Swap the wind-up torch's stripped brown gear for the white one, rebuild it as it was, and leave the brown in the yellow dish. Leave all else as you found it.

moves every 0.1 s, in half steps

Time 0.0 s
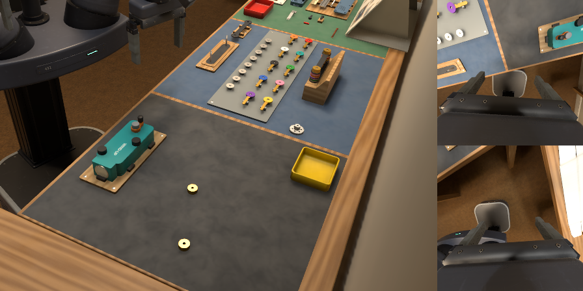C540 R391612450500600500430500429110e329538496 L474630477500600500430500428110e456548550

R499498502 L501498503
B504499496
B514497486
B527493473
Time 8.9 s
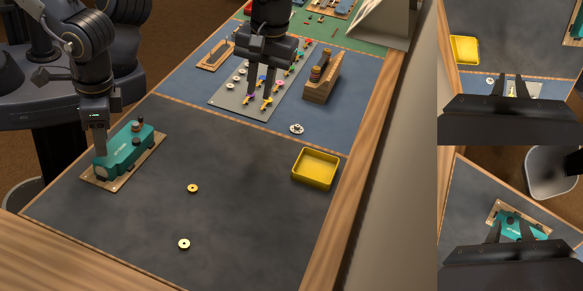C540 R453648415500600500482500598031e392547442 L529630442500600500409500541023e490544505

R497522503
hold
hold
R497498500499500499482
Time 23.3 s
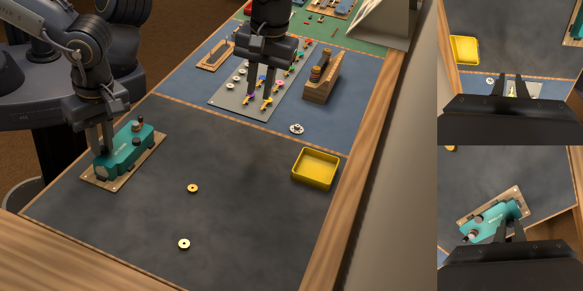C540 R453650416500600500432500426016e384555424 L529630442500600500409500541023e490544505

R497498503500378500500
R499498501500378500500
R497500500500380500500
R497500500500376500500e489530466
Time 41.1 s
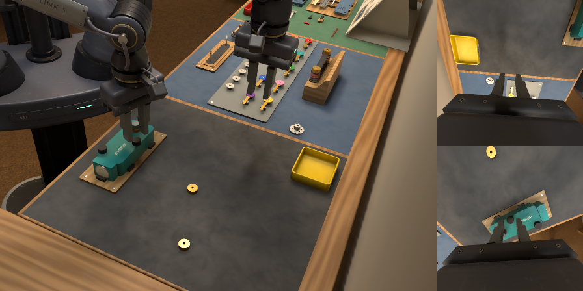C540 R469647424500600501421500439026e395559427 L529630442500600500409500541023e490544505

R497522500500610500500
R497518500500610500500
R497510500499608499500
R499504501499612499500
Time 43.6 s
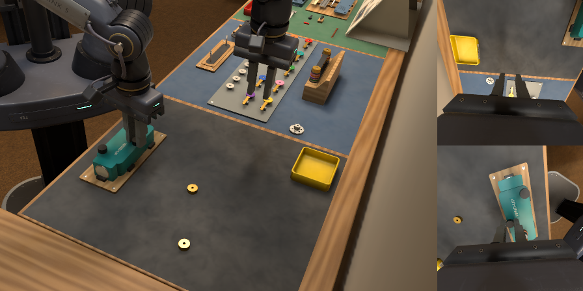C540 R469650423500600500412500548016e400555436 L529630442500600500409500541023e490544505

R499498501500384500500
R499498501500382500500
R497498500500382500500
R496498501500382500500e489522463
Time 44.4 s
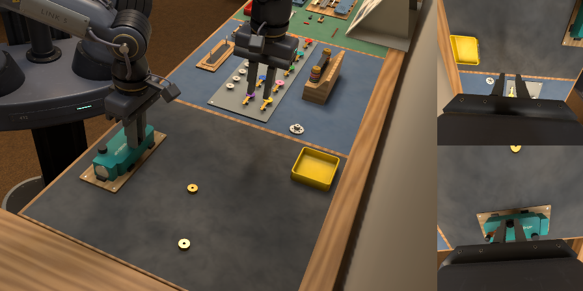C540 R469650424500600500465500406016e396563423 L529630442500600500409500541023e490544505

R497498500500384500500e493526470
R497498500499384501500
R499498501499384501500
R499498501500384500500
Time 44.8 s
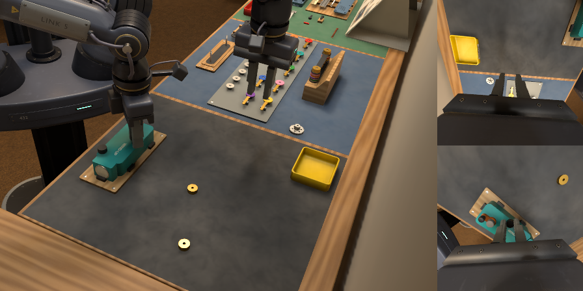C540 R469650423499600500547501412016e394568418 L529630442500600500409500541023e490544505

R499498501500382500500e495526474
R497498500499382499500
R497498500499382499500
R499498501500384500500
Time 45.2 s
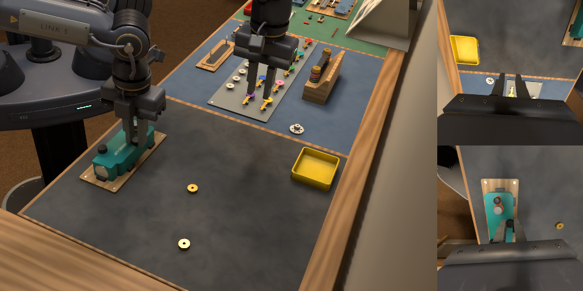C540 R469650423500600500597500477016e393572413 L529630442500600500409500541023e490544505

R499498501500382500500e497530480
R499498501499382499500
R497498500499384499500
R499498501500382500500
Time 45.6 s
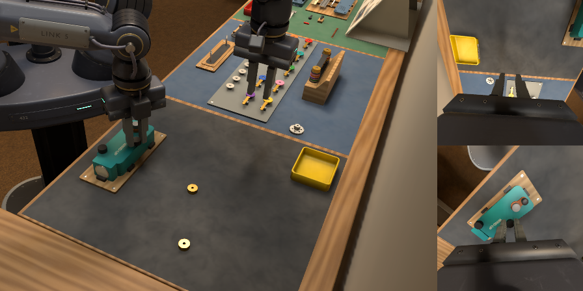C540 R469650423500600500580500560016e393578410 L529630442500600500409500541023e490544505

R499498501500392500500e499526484
R499498501500430500500
hold
hold
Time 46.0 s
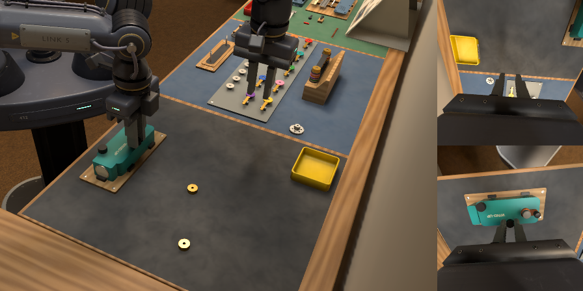C540 R469650423499600500540500591016e393581408 L529630442500600500409500541023e490544505

hold
R499498501499500499510
hold
hold
hold
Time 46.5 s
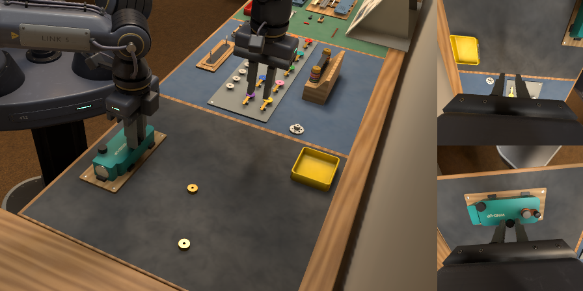C540 R469650423500600499540501591020e393581408 L529630442500600500409500541023e490544505

hold
R496498501
R496498501500526500500
R497498500501574499500
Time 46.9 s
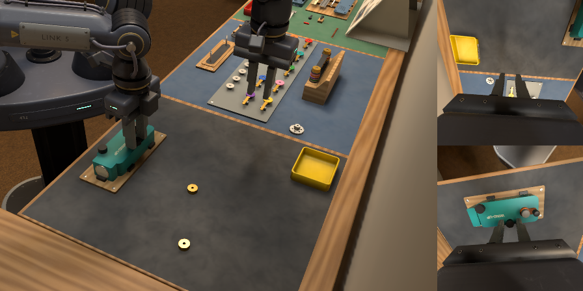C540 R469650424500600499546501589026e393580408 L529630442500600500409500541023e490544505

R497498500501610499500e501482510
R497498500500620500500
R497498500500622500500
R497498503500622500500
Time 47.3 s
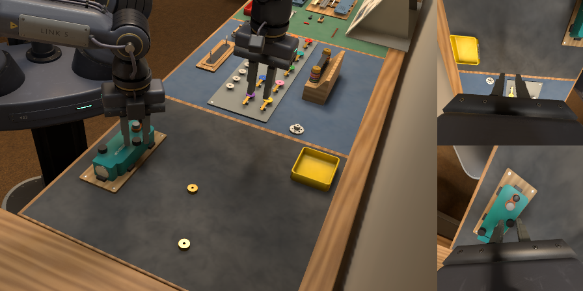C540 R469650423500600500599500513026e393575411 L529630442500600500409500541023e490544505

R497498503500622500500e504478518
R499498501500620500500
R497498500500624500500
R497498500500622500500
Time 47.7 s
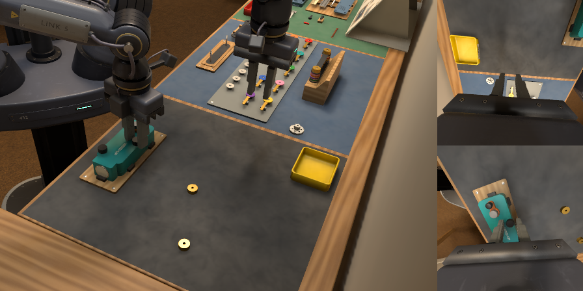C540 R469650423499600500579500439026e394570416 L529630442500600500409500541023e490544505

R499498501500622500500e504480518
R499498501500622500500
R497500500500622500500
R496498501500622500500
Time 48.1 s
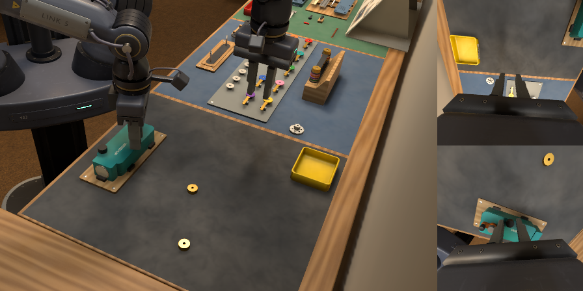C540 R469650423499600500491500400026e395565421 L529630442500600500409500541023e490544505

R497498503500620500500
R499498501500622500500e507482524
R497498500499622499500
R497498500499624499500
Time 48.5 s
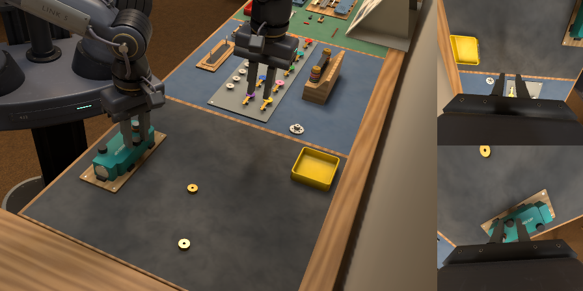C540 R469650423500600500424500435026e397560427 L529630442500600500409500541023e490544505

R499498501500622500500
R499498501501620499500
R497500500500624500500e508488528
R496500501500622500500
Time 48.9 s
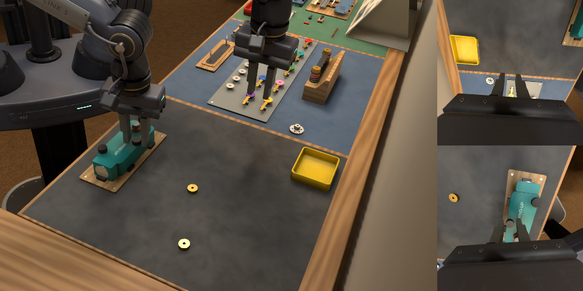C540 R469650424500600500405500530026e399556434 L529630442500600500409500541023e490544505

R497498500500596500484
R499496501499548499500
hold
hold
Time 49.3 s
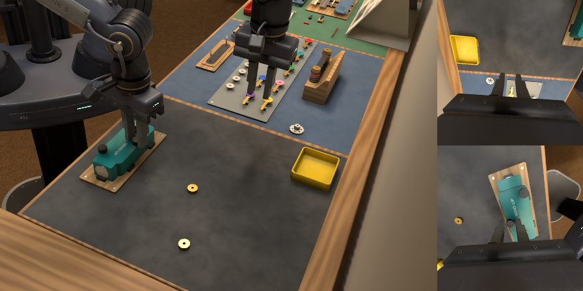C540 R469650423500600500419500559018e400555438 L529630442500600500409500541023e490544505

hold
hold
R497500500500474500500
R497500500500426500500
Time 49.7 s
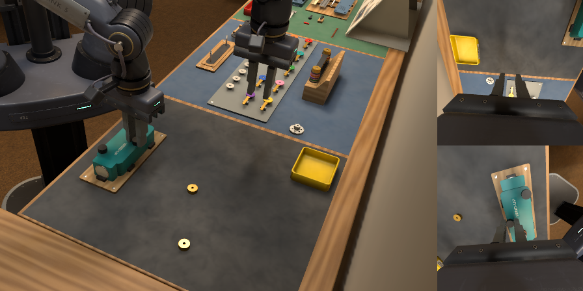C540 R469650423500600500412500548017e400555437 L529630442500600500409500541023e490544505

R496500501500390500500
R496500501500378500500
R497500503500378500500e489522460
R499500501500378500500
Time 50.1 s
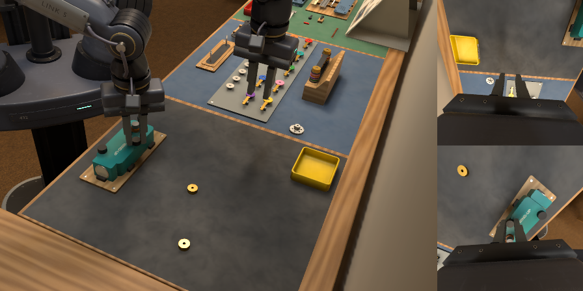C540 R469650424500600500407500462017e397558430 L529630442500600500409500541023e490544505

R499500501500376500500
R499500501500378500500
R499500501500376500500
R497500500499376501500
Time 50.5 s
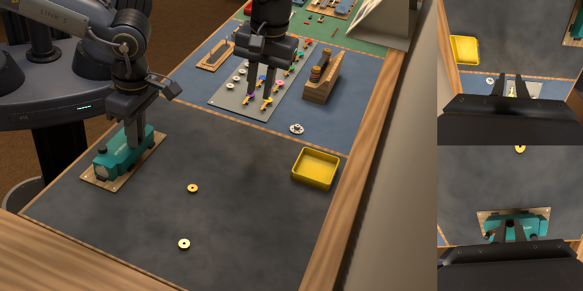C540 R469650424500600500471500404017e395562424 L529630442500600500409500541023e490544505

R497500500499376501500e495528469
R497498500500378500500
R499498501500380500500
R499498501500378500500
